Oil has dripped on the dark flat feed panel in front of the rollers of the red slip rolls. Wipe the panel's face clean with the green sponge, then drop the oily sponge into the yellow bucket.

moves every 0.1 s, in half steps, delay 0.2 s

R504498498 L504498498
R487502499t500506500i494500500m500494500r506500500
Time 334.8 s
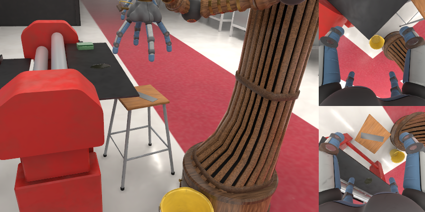C527 R479569671500600500532500405196t500390679i609500679m500609679r391500679e509499572 L489573517500600500468500595196t500610679i610500679m500390679r390500679e544544595

R462506497t500512500i489500500m500489500r511500500
R437512497500498500500t500511500i489500500m500489500r511500500
R419518499t500508500i489500500m500489500r511500500
R410520498501498502500t500505500i489500500m500489500r511500500
R405518498t500505500i489500500m500489500r511500500
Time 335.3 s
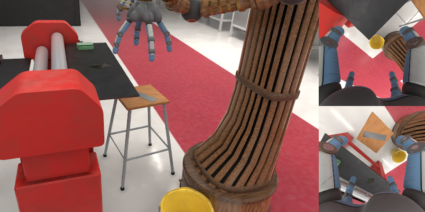C527 R469571671501600500532500405176t500402679i598500679m500598679r402500679e507500574 L489573517500600500468500595196t500610679i610500679m500390679r390500679e544544595

R405518498499498503500t500506500i489500500m500489500r511500500
R407520497t500507500i489500500m500489500r511500500
R407520497500498504500t500508500i489500500m500489500r511500500
R404520496502498504500t500508500i489500500m500489500r511500500
R405520498502498504500t500509500i496500500m500496500r504500500
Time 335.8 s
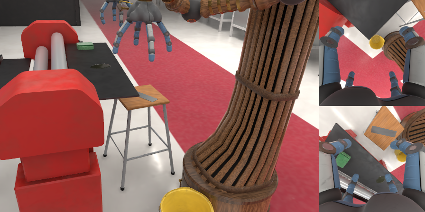C527 R442577671502600500534499406149t500412679i580500679m500580679r420500679e500503583 L489573517500600500468500595196t500610679i610500679m500390679r390500679e544544595

R408522499t500509500i496500500m500496500r504500500
R411524498499498503500t500509500i497500500m500497500r503500500
R416528498499498503500t500500499i494500499m500494499r506500499
R420532498500498504500t500510499i479500497m500479497r521500497
R425536498500498504500t500503500i500500499m500500499r500500499
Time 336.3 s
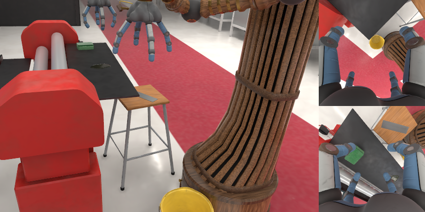C527 R416584671502600500536500407126t500426679i572500679m500572679r428500679e492508597 L489573517500600500468500595196t500610679i610500679m500390679r390500679e544544595

R437534497500498504500i506500501m500506501r494500501
R454532499
R473522499
Rr499500500
hold
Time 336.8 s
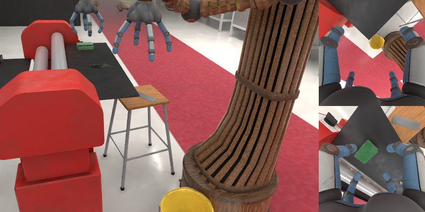C527 R399594670501600500537500407121t500429679i570500679m500570679r430500679e486514611 L489573517500600500468500595196t500610679i610500679m500390679r390500679e544544595

hold
hold
L502500499
hold
R504496500
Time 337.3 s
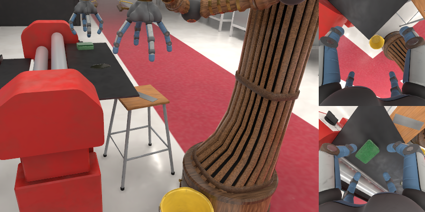C527 R398595670500600500537500407122t500429679i571500679m500571679r430500679e486514612 L489573517500600500468500595196t500610679i610500679m500390679r390500679e544544595

hold
hold
R504496498
hold
R500500500
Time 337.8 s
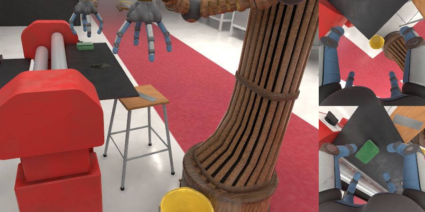C527 R398595671500600500537500407122t500429679i571500679m500571679r430500679e486514612 L489573517500600500468500595196t500610679i610500679m500390679r390500679e544545595

R486518508500496500500
R476536515
R481548513
R493550503
R502550499501498502500
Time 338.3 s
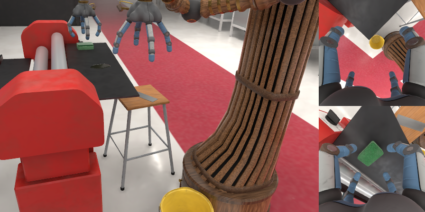C527 R395600673501600500538500408122t500429679i571500679m500571679r430500679e484517618 L489573517500600500468500595196t500610679i610500679m500390679r390500679e544545595

R503546497
R504542498
R504534498
R504516498
hold
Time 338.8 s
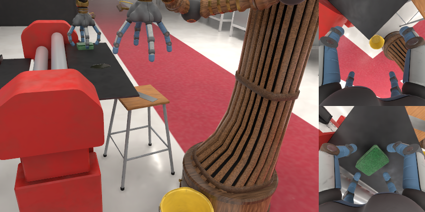C527 R394614673500600500539500408122t500429679i571500679m500571679r430500679e484524622 L489573517500600500468500595196t500610679i610500679m500390679r390500679e544545595

hold
hold
hold
hold
hold
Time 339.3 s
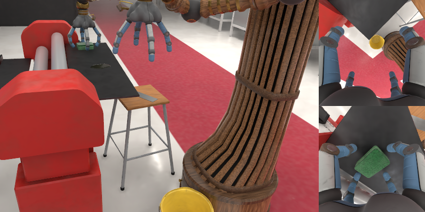C527 R394615673500600500539500408122t500429679i571500679m500571679r430500679e484525622 L489573517500600500468500595196t500610679i610500679m500390679r390500679e544545595

R504496498
hold
hold
Rt500501500i499500500m500499500
Rt500506500i494500500m500494500r506500500
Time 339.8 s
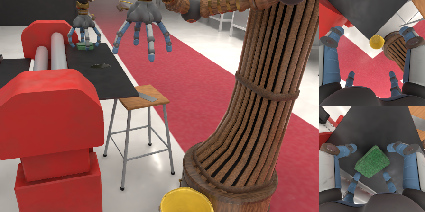C527 R394615673500600500539500408122t500429679i571500679m500571679r430500679e484525622 L489573517500600500468500595196t500610679i610500679m500390679r390500679e544545595

Rt500512500i488500500m500488500r512500500
Rt500512500i488500500m500488500r512500500
Rt500512500i488500500m500488500r512500500
Rt500513500i487500500m500487500r512500500
Rt500513500i487500500m500487500r513500500
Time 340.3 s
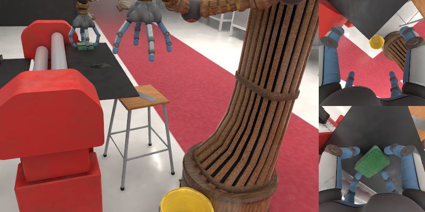C527 R394615673500600500539500408099t500441679i560500679m500559679r440500679e484525622 L489573517500600500468500595196t500610679i610500679m500390679r390500679e544545595

Rt500513500i487500500m500487500r513500500
Rt500513500i486500499m500487500r514500499
Rt500513500i497500499m500487500r502500499
Rt500502499i493500498m500497499r506500498
Rt500506497i485500496m500490496r515500496
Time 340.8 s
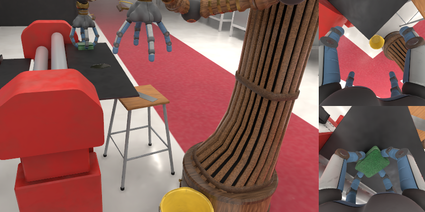C527 R394615673500600500539500408060t500461680i547500681m500541680r452500680e484525622 L489573517500600500468500595196t500610679i610500679m500390679r390500679e544545595

Rt500510496i478500494m500485494r522500494
Rt500512495i477500493m500483493r523500493
hold
Rt500508496
Rt500507497m500490496e496498515
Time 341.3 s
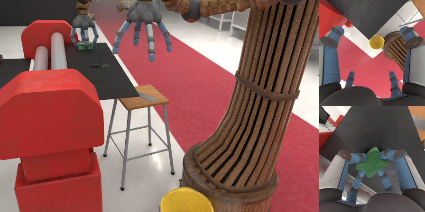C527 R394615673500600500539500408044t500468677i538500678m500532677r462500678e484525622 L489573517500600500468500595196t500610679i610500679m500390679r390500679e544545595

Re496486515
Rt500506498e496482515
R511484484500502500500
R520468467t500506498
R530464445500508500500i487500495
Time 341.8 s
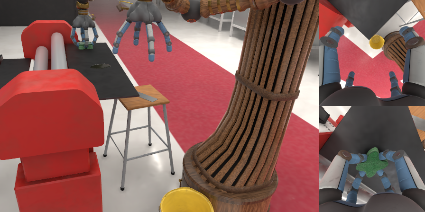C527 R394615673500600500539500408041t500469677i536500678m500530676r463500678e484522622 L489573517500600500468500595196t500610679i610500679m500390679r390500679e544544595

R537472431500514500500t500507497r513500495
R542484422500518500500m500491497
R545492419502522499500i487500495
R546498416501524497500
R545498414499526498500r513500495
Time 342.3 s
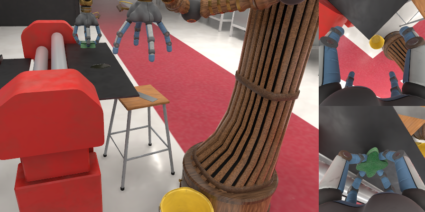C527 R403609656499600500528500404040t500470677i536500678m500529676r464500677e489516603 L489574517500600500468500595196t500610679i610500679m500390679r390500679e544544595

R544498417499526498500i487500495e536486438
R546498416499524498500e533458446
R545496414500524500500e534448452 Le496498495
R543496415500524500500e536454453
R542504422501520497500e533470461
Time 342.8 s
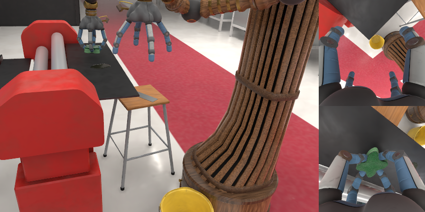C527 R414609633499600500504500400040t500470677i535500678m500529677r464500677e500510582 L489573517500600500468500595196t500610679i610500679m500390679r390500679e544545595

R539512430501516497500e529482467
R532522444499512498500e521492478
R523528457500506500500e510498489
R518530470e503502497
R514528478e498508501
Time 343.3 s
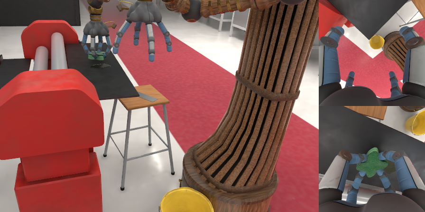C527 R424613615500600500488500401040t500470677i535500678m500529677r464500677e510501571 L489573517500600500468500595196t500610679i610500679m500390679r390500679e545544595

R510516487
R507510490
hold
hold
R501506478e493504505
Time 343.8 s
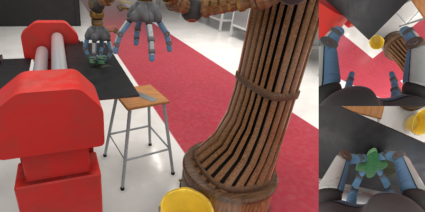C527 R426617611499600501488501401038t500471677i534499677m500528676r464499677e511500569 L489573517500600500468500595196t500610679i610500679m500390679r390500679e544544595

R498506457e500502500
R499504448e503504497
R498504446e501506497
R498504446e499506498
R496504447e498502501
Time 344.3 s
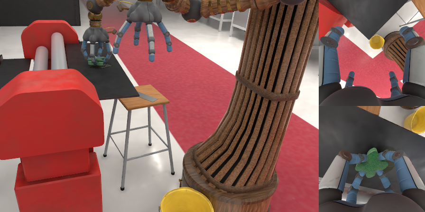C527 R425617603500600501488501401037t500471677i534499677m500528676r465499677e512499569 L489573517500600500468500595196t500610679i610500679m500390679r390500679e544545595

R499506448e498504501
R497504449e496506502
R499504448e498506501
R501504447
R513504455e504506494
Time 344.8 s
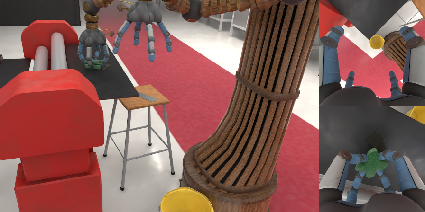C527 R423617590500600501488501401037t500471677i534499677m500528676r465499677e514497567 L489573517500600500468500595196t500610679i610500679m500390679r390500679e544544595

R528504464e511492491
R540504482e516490486
R546504500
R538504521t500506498
R525506537499500498500
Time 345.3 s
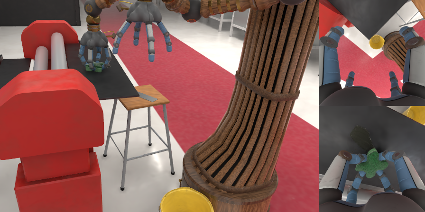C527 R428617582499600501488500401037t500471677i534500677m499528676r465500677e518494564 L489574517500600500468500595196t500610679i610500679m500390679r390500679e544544595

R516506550
R511504554
R509504555r513499496
R506504554 L502498499
R506504554
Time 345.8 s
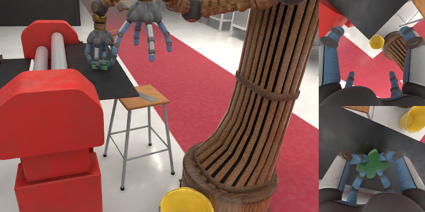C527 R433617591500600500488500401037t500472677i534501677m500529676r465501677e518490565 L489573517500600500468500595196t500610679i610500679m500390679r390500679e544544595

R508504553t500506498i488499496
R513506553m500491496
R516506552e490514507
R528504538i487499495r513499495e504524489
R539504520 L503500501
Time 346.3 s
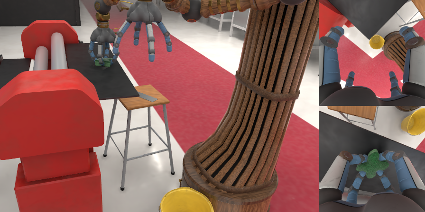C527 R435617604500600500488500401036t500473677i534501678m500529676r465501678e514487569 L489573517500600500468500595196t500610679i610500679m500390679r390500679e544544595

R543504498
R539506480
R525506463
R510504454
R500504450m501491497
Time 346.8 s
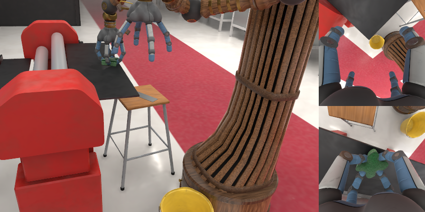C527 R443617606499600500488500401036t500472677i533500677m499528676r465500678e519487565 L489573517500600500468500595196t500610679i610500679m500390679r390500679e544544595

R496506447
R496506447
R497504449
R497504449e501506497
R497506449e492492508
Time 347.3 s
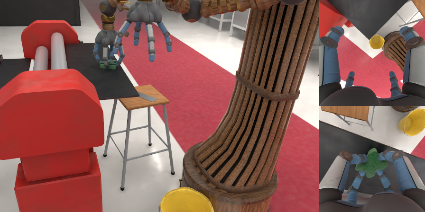C527 R443617593500600501488501401036t500472677i533500677m500527676r465499677e524489560 L489574517500600500468500595196t500610679i610500679m500390679r390500679e544544595

R495504450e495498504
R496502451e498504501
R500488461e502498499 L502498499
R502468475e510496493
R504440485498492501500t500507497i487500495r514500495e524490485
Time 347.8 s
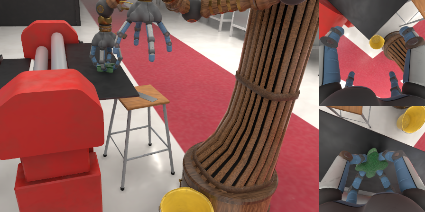C527 R441617580500600501488501401036t500472677i533500677m500527676r465499678e525487559 L489574517500600500468500595196t500610679i610500679m500390679r390500679e544544595

R510418489500482500500m500491496e531484482
R513416485500472500500e532480484
R513424485500466500500e530488484
R511434484500464500500e522486490 L502500499
R511446486502468499500
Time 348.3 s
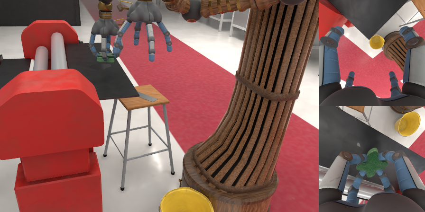C527 R443599576499600500504500400037t500472677i534500678m500528677r465500678e533481555 L489573517500600500468500595196t500610679i610500679m500390679r390500679e544544595

R507468490500480500500
R504490498
hold
hold
hold
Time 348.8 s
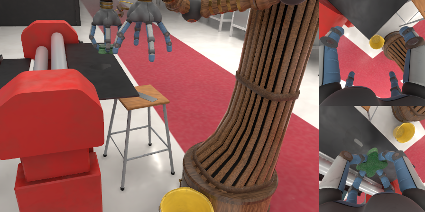C527 R444590573499600500523500403036t500472677i534500678m500528677r465500678e538476554 L489573517500600500468500595196t500610679i610500679m500390679r390500679e544544595

hold
hold
R503500501
hold
hold
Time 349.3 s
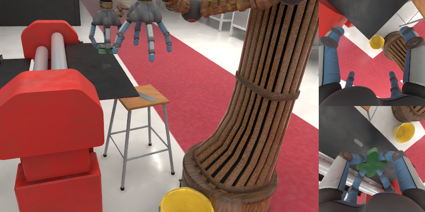C527 R444590573500600500523500403036t500472677i534500678m500528677r466500678e538476554 L489573517500600500468500595196t500610679i610500679m500390679r390500679e544544595

hold
R512500503e498512496 L509498472e484472494
R525504507497500499500e507516490 L517498440e471442489
R532506508496498500500e511518486 L524498415e459420477
R537508510496498500500e513510490 L528498400e456408465
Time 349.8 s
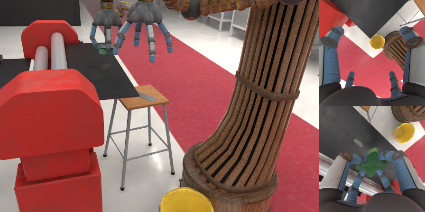C527 R446591574500600499523500403036t500472677i534500678m500528677r466500678e539476553 L490574513500600500468500595196t500610679i610500679m500390679r390500679e543542595

R550514515496498500500 L530498395e452406451
R563518518493498499500e521502488 L529496393e454462431
R571520521490498498500e525514482 L531496392e457504416
R573524522490498498500 L531500392e461512412
R575528522492498497500e522516486 L529498393e467538396
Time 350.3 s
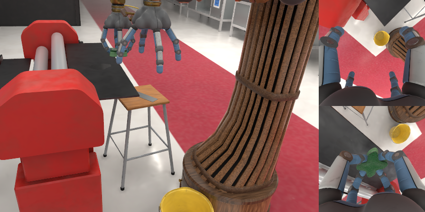C527 R459595578500600493524494403036t500472677i534500678m500528677r466500678e545476550 L497573485500600501468499595196t500610679i610500679m500390679r390500679e532522584

R577532521490498498500e524530481 L528498396e473554389
R579542520490496498500e515528485 L530500395e478546392
R577550516489496496500e503520492 L530500395e480522395
R574560513491498495500 L530498395
R570568511491496495500 L529498398
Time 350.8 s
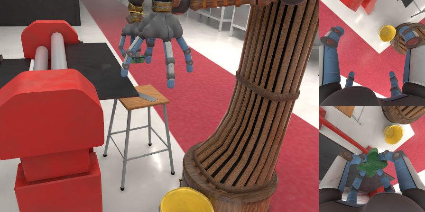C527 R479605582502599484527484405036t500472677i534500678m500528677r466500678e553480545 L504573456501600501468500595196t500610679i610500679m500390679r390500679e523531557

R563576503491496495500 L529498398e490482404
R556586497491496495500e469542503 L528498396e493470409
R546592491493496494500 L526496397e499478404
R537596486495496493500 L527496398e509506397
R527598482495496493500 L529498398e518520392
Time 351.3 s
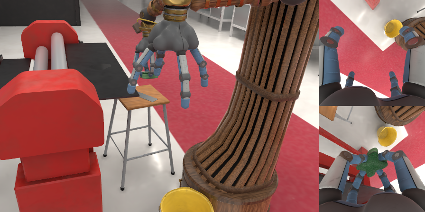C527 R496626582507597476529475408036t500472677i534500678m500528677r466500678e550489544 L512574426500600501468499595196t500610679i610500679m500390679r390500679e520527530

R522598480495496493500 L529500398e517488399
R518600477495498493500e492592501 L528498400e513448411
R518600477496498495500e515612495 L524494411e517452416
R518598477496496495500e544632491 L520494428e521478429
R519598474496496495500e564644496 L517496449e518490446
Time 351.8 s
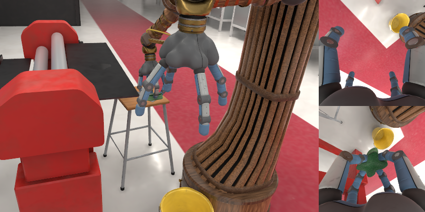C527 R503654576515595473530469410036t500472677i534500678m500528677r466500678e546510544 L519574397501600501468499595196t500610679i610500679m500390679r390500679e523523502

R522598471497498497500e562632506 L508496474
R524596470497498497500e558618514
R526594465495498498500e541594519
R529592461496496500500e527574521
R532590458495498502500e541576523
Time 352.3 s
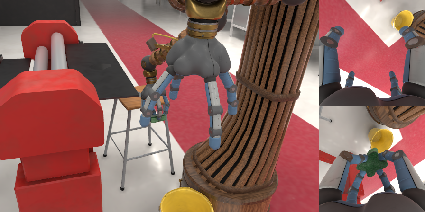C527 R509681568520593471532466412036t500472677i534500678m500528677r466500678e560545544 L522574387500600500468500595196t500610679i610500679m500390679r390500679e527519491

R537588455495498502500e541572523
R539584454496498502500e528558523
R542582451495498502500e519548522
R544580450495498504500e519544522
R545576448495498504500e535552526
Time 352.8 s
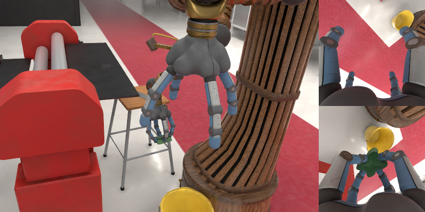C527 R518706555522592468534462414036t500472677i534500678m500528677r466500678e569564550 L522574387500600500468500595196t500610679i610500679m500390679r390500679e527519491

R547572444495498504500e549560531
R552572444495498504500e540552531
R553568442494498507500
R555566441494498507500
R556562438495500509500e531544535
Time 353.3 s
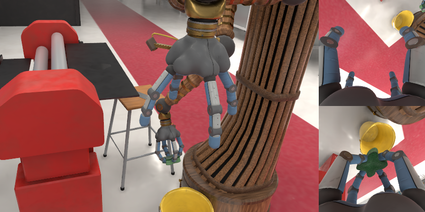C527 R531727540520591465537460416036t500472677i534500678m500528677r466500678e578578558 L521574388500600500468500595196t500610679i610500679m500390679r390500679e527519491

R557560436495500509500e536550543
R558556439495500509500e522546540
R556550443494500507500e505538537
R543536453496500506500
R531526467498500505500
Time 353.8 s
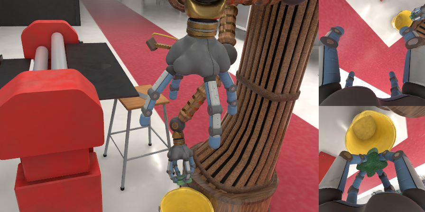C527 R546745522514591461540459418036t500472677i534500678m500528677r466500678e585589567 L522574388500600500468500595196t500610679i610500679m500390679r390500679e527519491

R516512482
hold
R501496502
R501496502498498501500
hold
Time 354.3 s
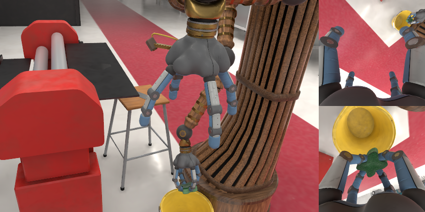C527 R552750516512591460541459419036t500472677i534500678m500528677r466500678e585594572 L521574388500600500468500595196t500610679i610500679m500390679r390500679e527519491

R501498502
hold
hold
R499498503 L502496504
R497498503 L502494505
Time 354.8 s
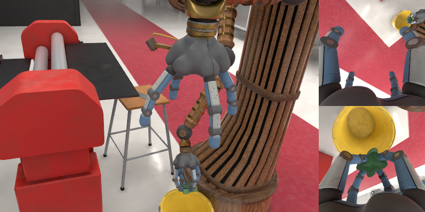C527 R552750516512591460542459419036t500472677i534500678m500528677r466500678e585594572 L521574388500600500468500595196t500610679i610500679m500390679r390500679e527519491

hold
hold
hold
Rt500504498i490500496m500494497r510500496
Rt500486501i507500500m500512501r493500500
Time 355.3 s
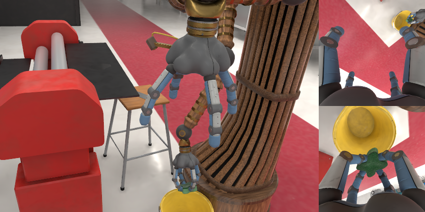C527 R552750516512591460542459419036t500472677i534500678m500528677r466500678e585594572 L521573388500600500468500595196t500610679i610500679m500390679r390500679e526519491

Rt500472503i529500502m500535503r472500502
Rt500461500i535500500m500540501r466500500
Rt500470499i530500498m500532500r470500498
Rt500484499i516500499m500516499r484500499
Ri505500500r495500500
